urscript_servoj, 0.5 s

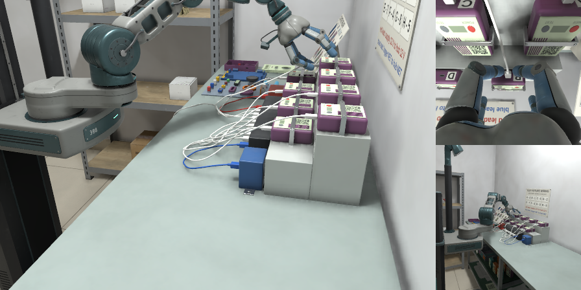R joints -15 -43 53 50 47 42 -32, 700 431 991, 65 0 -76, 52 73 44, 88, tips 0 -24 157, 25 0 157, 0 83 157, -87 0 157. Torso joints 572. Base. Camera 743 -795 1276, -26 86 -44, 96 28 -1
servoj([-0.2592, -0.7469, 0.9204, 0.8692, 0.8248, 0.7346, -0.5661])
rq_move(115)
set_thumb([0.000, -0.024, 0.157])
set_index([0.025, 0.000, 0.157])
set_middle([0.000, 0.083, 0.157])
set_ring([-0.087, 0.000, 0.157])
set_torso([0.572])
set_base([0.000, 0.000, 0.0000])

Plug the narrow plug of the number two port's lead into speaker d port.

servoj([-0.3030, -0.6862, 0.8781, 0.8456, 0.8341, 0.8231, -0.6255])
set_base([0.000, 0.000, -0.0003])
